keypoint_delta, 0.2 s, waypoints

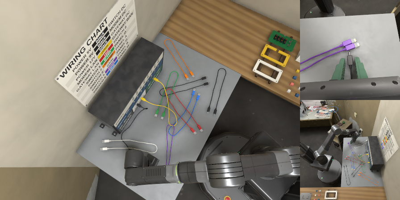R 23 1101 -28, 44 87 -25, -49 0 -87, 23. Base. Camera 1878, -1 95 30, 100 1 0

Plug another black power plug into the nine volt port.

R500500500488500480511500520 B500500500
